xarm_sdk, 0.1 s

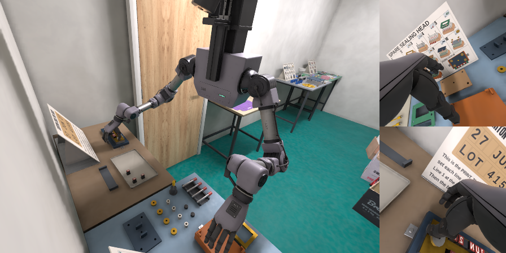R 434 -499 60, 0 1 -100, 99 -12 0, 55, tips 23 9 124, 23 79 125, 5 79 126, -11 40 66, -27 38 60. L 487 388 199, 0 0 -100, -100 0 0, 96, tips 15 12 123, 26 -105 124, 5 -106 125, -16 -106 122, -40 -102 103. Base. Camera 839 516 795, -65 -56 -51, -69 72 8
right.set_servo_cartesian([433.9, -498.8, 59.5, -179.9, -0.9, 82.9])
right.set_gripper_position(483)
right.move_thumb(22.9, 9.5, 124.3)
right.move_index(23.4, 79.0, 125.5)
right.move_middle(5.0, 79.0, 125.6)
right.move_ring(-11.3, 39.8, 65.6)
right.move_little(-27.1, 37.8, 59.5)
left.set_servo_cartesian([486.9, 387.8, 198.8, -180.0, 0.1, -90.0])
left.set_gripper_position(850)
left.move_thumb(15.0, 12.0, 123.1)
left.move_index(25.9, -105.4, 124.4)
left.move_middle(5.0, -106.2, 125.3)
left.move_ring(-16.1, -106.3, 121.7)
left.move_little(-39.7, -102.0, 103.2)
base.move(0.0, 0.0, 0.0)

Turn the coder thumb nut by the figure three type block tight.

right.set_servo_cartesian([431.3, -516.1, 60.6, -180.0, -0.3, 83.3])
right.set_gripper_position(405)
right.move_thumb(15.2, 18.7, 124.3)
right.move_index(23.5, 79.2, 125.5)
right.move_middle(5.0, 78.6, 125.5)
right.move_ring(-11.3, 39.7, 65.7)
right.move_little(-27.3, 37.7, 59.6)
left.set_servo_cartesian([486.8, 386.0, 198.4, -180.0, 0.0, -90.0])
